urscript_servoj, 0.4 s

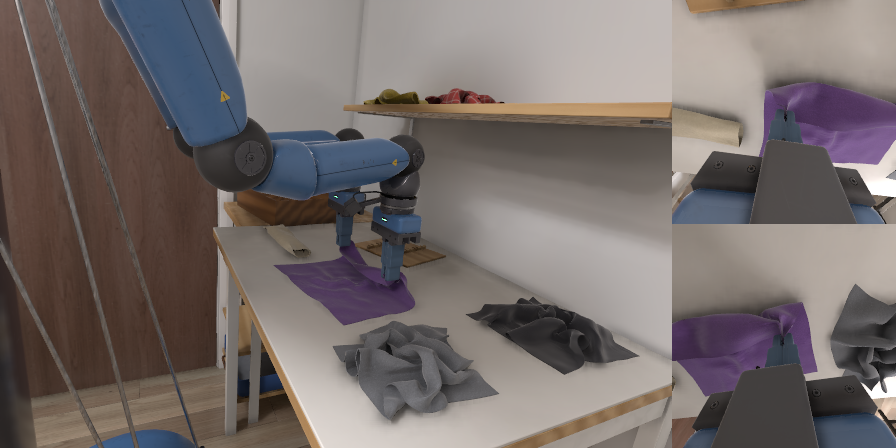R joints -14 19 78 0 -95 14, 546 -101 64, 3 0 -100, 0 -100 0, 3. L joints -13 19 79 0 -95 13, 546 107 65, 4 0 -100, 0 -100 0, 3. Torso joints 704. Base. Camera 132 -685 336, 43 87 -25, 90 -42 8
servoj([-0.2434, 0.3334, 1.3569, -0.0043, -1.6618, 0.2423]) # right
rq_move(246) # right
servoj([-0.2331, 0.3236, 1.3724, -0.0063, -1.6586, 0.2287]) # left
rq_move(248) # left
set_torso([0.704])
set_base([0.000, 0.000, 0.0000])

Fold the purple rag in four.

servoj([-0.2569, 0.2686, 1.4217, -0.0003, -1.6824, 0.2585]) # right
rq_move(255) # right
servoj([-0.2462, 0.2643, 1.4288, -0.0011, -1.6812, 0.2425]) # left
rq_move(252) # left
set_base([0.000, 0.000, -0.0002])
